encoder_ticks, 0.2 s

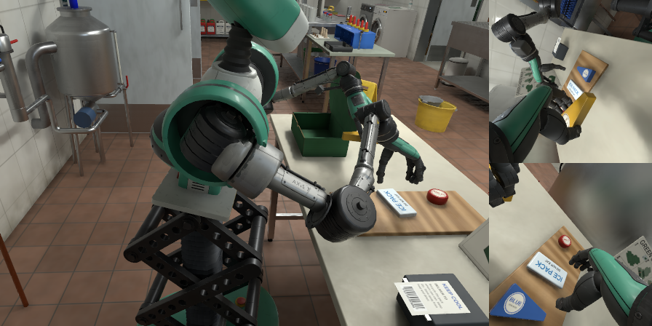R joints 67 3 -65 94 22 -96 49, 506 108 900, 4 -13 -99, 96 30 0, 75, tips 15 2 125, 21 91 126, 4 92 125, -13 92 122, -28 92 108. L joints 8 54 18 120 89 -85 -70, 443 310 935, 41 4 -91, -9 100 0, 37, tips 16 -21 124, 21 -71 125, 4 -73 125, -13 -74 121, -28 -69 110. Torso joints 215. Base. Camera 177 -778 1402, -10 87 -49, 99 13 3
2815,2082,1309,3121,2295,954,2602,75,15,2,125,21,91,126,4,92,125,-13,92,122,-28,92,108,2142,2665,2257,3413,3065,1081,1246,37,16,-21,124,21,-71,125,4,-73,125,-13,-74,121,-28,-69,110,215,0,0,2048

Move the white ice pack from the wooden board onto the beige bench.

2814,2073,1306,3108,2290,963,2604,74,15,2,125,21,92,125,4,91,125,-13,93,122,-28,93,108,2127,2664,2277,3419,3069,1071,1243,22,16,-33,122,21,-65,124,4,-69,124,-13,-72,122,-28,-69,110,215,0,0,2048
